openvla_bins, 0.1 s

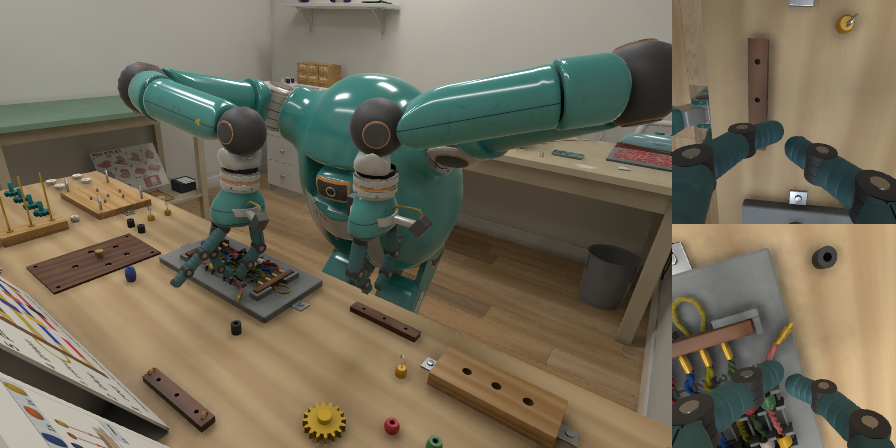R -169 79 707, -12 93 35, -76 14 -64, 47, tips 0 -9 145, 12 104 128, -12 8 146. L 52 87 634, -1 88 47, -61 37 -70, 48, tips 0 9 145, 12 -9 146, -12 -103 128. Base. Camera 434, 4 -91 -42

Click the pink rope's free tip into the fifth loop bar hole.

128 128 128 128 128 128 96 128 128 128 128 128 128 128 128 128 128 128 128 128 128 128 98 128 128 128 128 128 128 128 128 128 128 128 128
